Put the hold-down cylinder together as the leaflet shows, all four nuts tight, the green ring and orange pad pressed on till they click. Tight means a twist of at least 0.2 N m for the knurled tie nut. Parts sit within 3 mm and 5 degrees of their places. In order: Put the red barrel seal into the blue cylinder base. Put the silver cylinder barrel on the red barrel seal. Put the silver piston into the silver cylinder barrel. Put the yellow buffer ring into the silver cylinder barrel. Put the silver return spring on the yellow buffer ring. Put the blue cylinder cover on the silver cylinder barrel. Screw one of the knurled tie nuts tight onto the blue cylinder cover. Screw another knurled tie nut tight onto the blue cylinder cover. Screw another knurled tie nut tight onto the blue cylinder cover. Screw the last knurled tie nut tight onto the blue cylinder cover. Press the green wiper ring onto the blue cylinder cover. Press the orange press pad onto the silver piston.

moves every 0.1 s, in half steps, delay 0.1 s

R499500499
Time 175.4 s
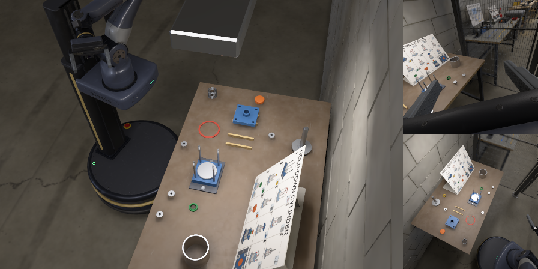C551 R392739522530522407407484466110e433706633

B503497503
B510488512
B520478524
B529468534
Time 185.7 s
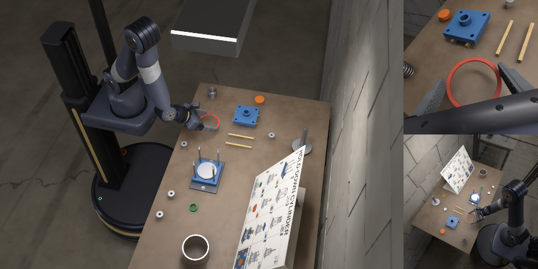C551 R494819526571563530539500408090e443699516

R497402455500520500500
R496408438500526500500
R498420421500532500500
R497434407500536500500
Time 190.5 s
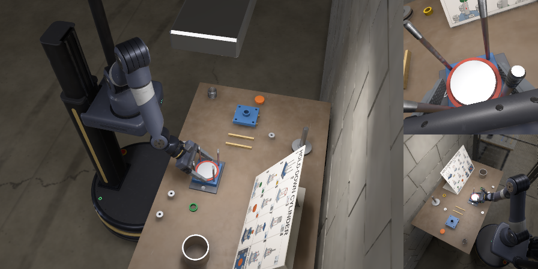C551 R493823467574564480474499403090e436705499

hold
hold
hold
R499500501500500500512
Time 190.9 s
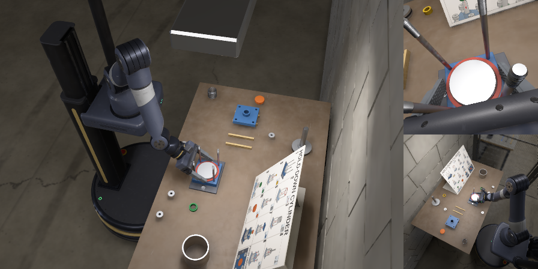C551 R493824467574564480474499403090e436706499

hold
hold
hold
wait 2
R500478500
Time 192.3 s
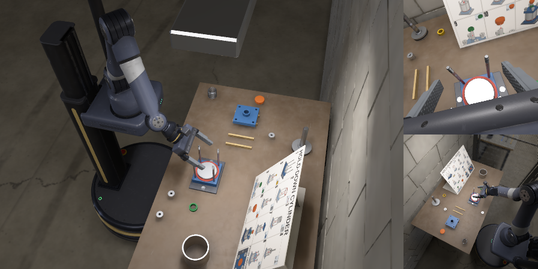C551 R492798466574564480474499403102e424691518

R490468424500514500500
R485476402500516503500
R485486393501518501500
R486494389500518500500
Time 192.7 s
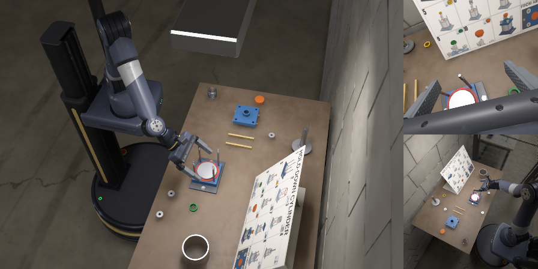C551 R490792448571564473464500407110e422692516

R485500390499516501500
R483504392500514503500
R483508392501514501500
R485516390500514500500
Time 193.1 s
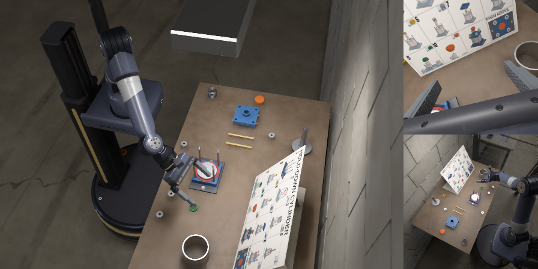C551 R488792428568565466455500411110e423698505

R486522395499512501500
R487526397499512501500
R487532400500512500500
R487536412500510500500
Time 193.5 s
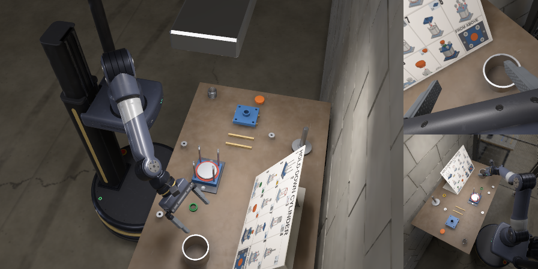C551 R484798401563566460446500416110e425708491

R490538430500506500500
R493534448499506501500
R496530465
R499514483
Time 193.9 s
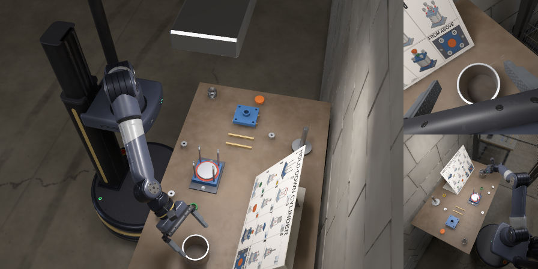C551 R482806386561567457442500419110e426720480

hold
hold
hold
hold
hold
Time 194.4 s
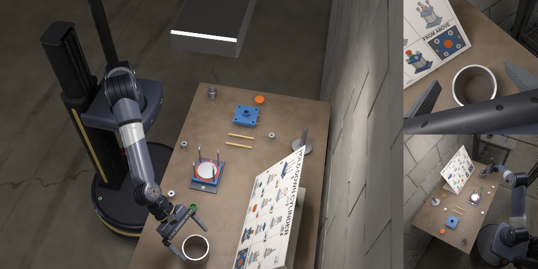C551 R482807385560567457442500419110e426723478

R500498503
hold
R500498503
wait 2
R502508504
R503520503
R506532502
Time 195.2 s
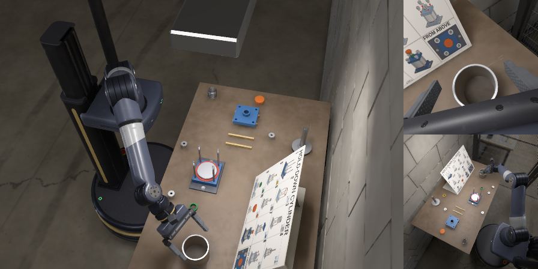C551 R483808385560567457442500419110e426723478

R506536502500502500500
R503536503
R500534503
R499528501
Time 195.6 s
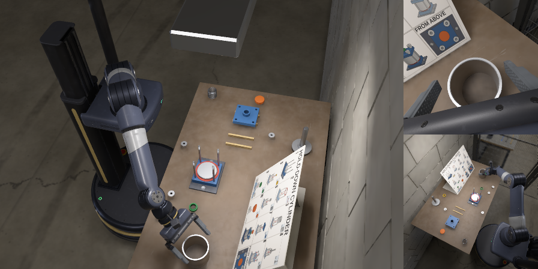C551 R484816385560567456441500419110e427727476

R497524503
R499518501
R499512501
hold
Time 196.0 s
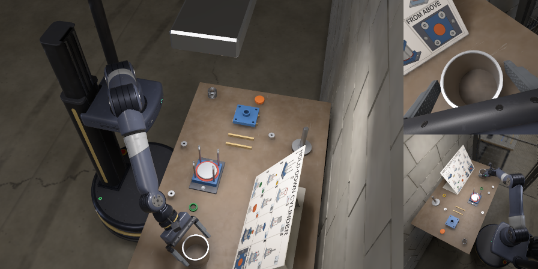C551 R483821385560567456441500419110e428730474

hold
hold
R499498501500500500466
hold
hold
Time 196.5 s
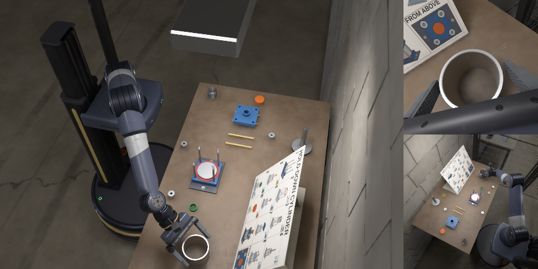C551 R483822385560567456441500419107e428730474

hold
R500500503
hold
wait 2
R500484503
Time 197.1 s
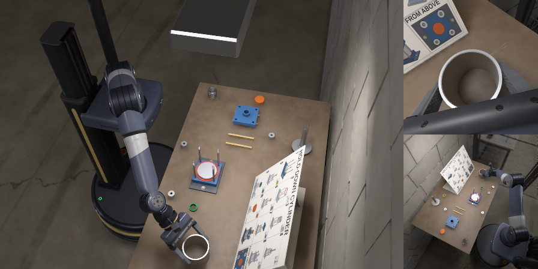C551 R483822385560567456441500419089e428730474

R500468503
R500444500
R500428500
R499410501
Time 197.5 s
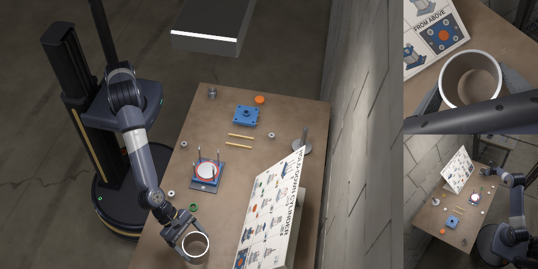C551 R484814385560567456441500419089e427727476

R499402501
R499420507
R501446517500498500500
R506456545500494500500
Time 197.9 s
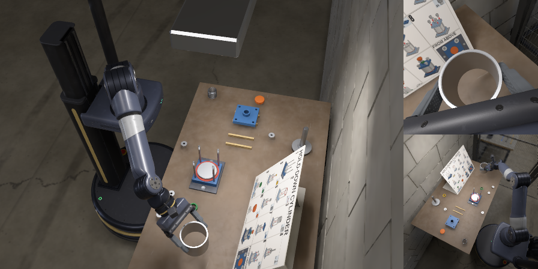C551 R483798386560567456441500419089e426718482

R509452575500492500500
R510458594500492500500
R512466604500490500500
R512474604501488499500
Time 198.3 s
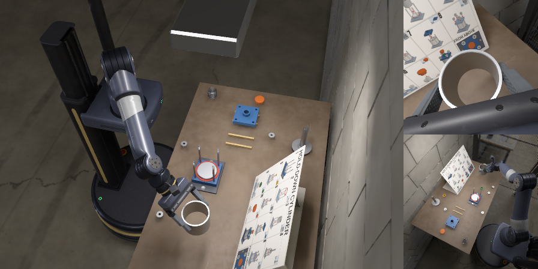C551 R485789403562567460446500416089e425707492

R512476604501488499500
R512480607500488500500
R514484608500486500500
R514488608500484500500
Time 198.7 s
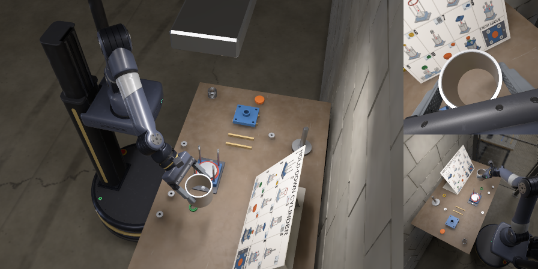C551 R488784425566567465453500412089e423697506

R512490607500484500500
R512492607500484500500
R512496607500484500500
R512500598500484500500
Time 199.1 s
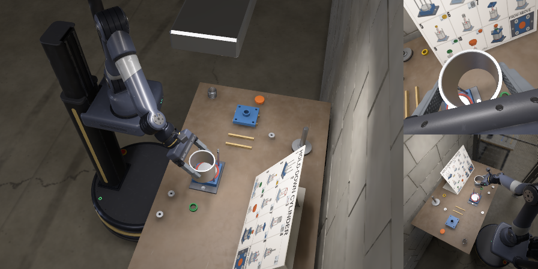C551 R491782448569567473464500407089e420690520

R510502586501484499500
R508504566501486499500
R504506546500490500500
R502504525
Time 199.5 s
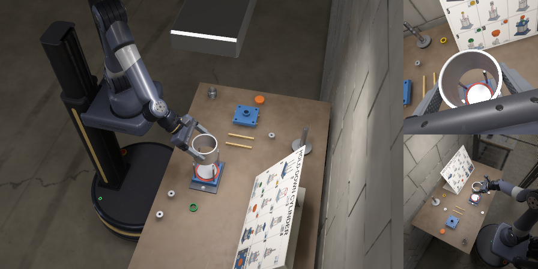C551 R493783465572567480473500404089e418687528

hold
hold
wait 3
R499500499
hold
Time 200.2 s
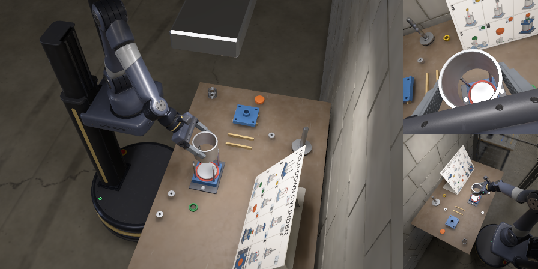C551 R493784467572567481475500403089e418687529

hold
hold
R500506500
R500516500
R499532501
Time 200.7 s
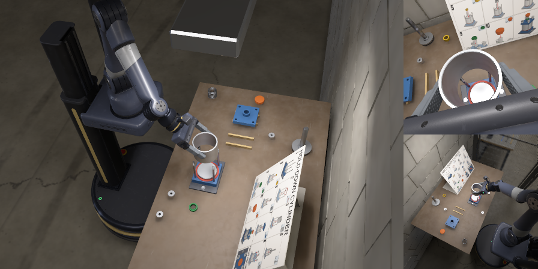C551 R493785467572567481475500403089e418687529

R499546501
R499554501
R499556501
R497556500
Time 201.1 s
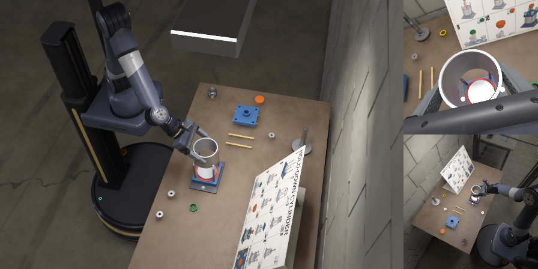C551 R493794467572567481475500403089e422690522

R497554500
R499548501
R499540501
R499528501
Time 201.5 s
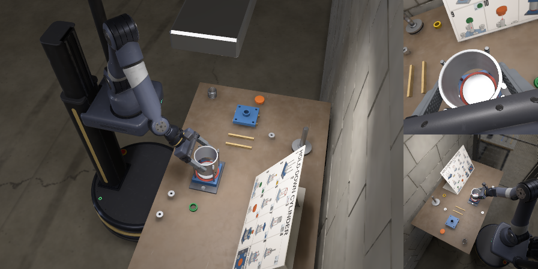C551 R493805467572567481475500403089e428694513

R499520501
R499510501
hold
hold
